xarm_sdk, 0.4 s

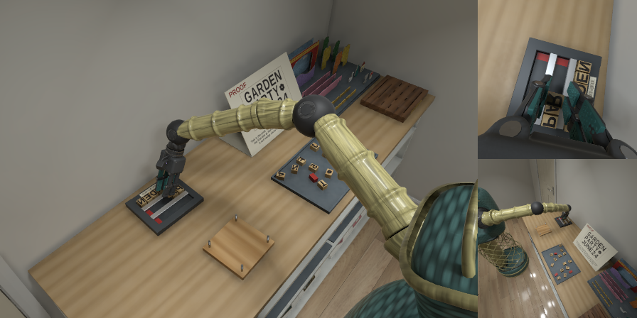R 956 -112 84, -2 41 -91, 100 -1 -2, 31. Base. Camera 124 343 1149, 50 -50 -71, -70 -71 1
arm.set_servo_cartesian([956.0, -111.6, 84.2, -178.6, -24.2, 89.1])
arm.set_gripper_position(235)
base.move(0.0, 0.0, 0.0)

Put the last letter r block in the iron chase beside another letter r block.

arm.set_servo_cartesian([958.5, -105.7, 80.2, -179.5, -25.0, 91.4])
arm.set_gripper_position(176)
